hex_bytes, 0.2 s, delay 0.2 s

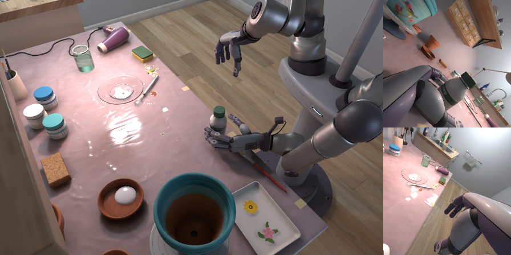R 123 559 783, 0 100 -2, -51 1 86, 69, tips 16 8 137, 26 94 138, 5 95 138, -16 95 134. L 101 714 656, -65 5 76, 76 -1 65, 95, tips 17 4 136, 28 -107 138, 5 -107 138, -17 -107 133. Camera 779, 0 74 67, 100 0 0

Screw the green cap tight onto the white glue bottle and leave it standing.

8007FF80080080080056D8008008008008008008008008008008008008728006E1800800800196800800800800800800800800800800800800
